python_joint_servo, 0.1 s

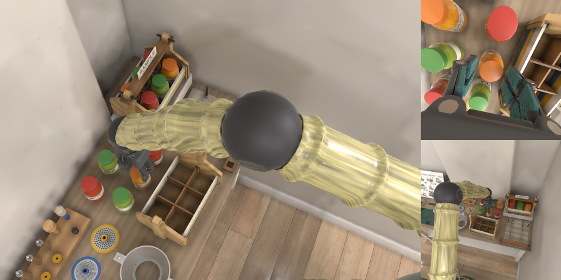R joints 118 -14 -7 83 21 -37 83, 849 -137 905, 1 -1 -100, -100 2 -1, 58. Torso joints 741. Camera 497 171 2003, 17 -40 -90, -89 -46 4
arm.servo_j([2.067, -0.240, -0.121, 1.448, 0.361, -0.643, 1.453])
arm.gripper.move(0.058)
torso.move(0.741)

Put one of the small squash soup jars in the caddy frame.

arm.servo_j([2.044, -0.239, -0.122, 1.441, 0.363, -0.627, 1.452])
